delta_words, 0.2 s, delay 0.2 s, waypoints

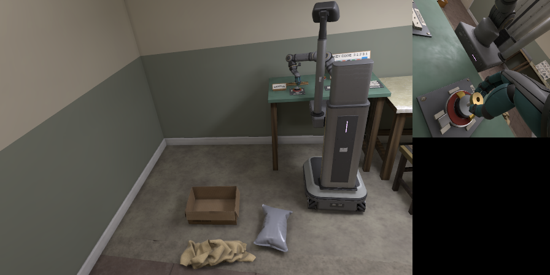R 635 873 2104, 0 100 0, 15 0 -99, 21, tips 12 22 104, 20 56 105, 6 57 105. Base. Camera 948, -8 52 85, 99 16 0

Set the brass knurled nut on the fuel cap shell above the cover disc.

R left 2 down 8 ccw 1 close 14t501513497i499494499m500494498 B500501500
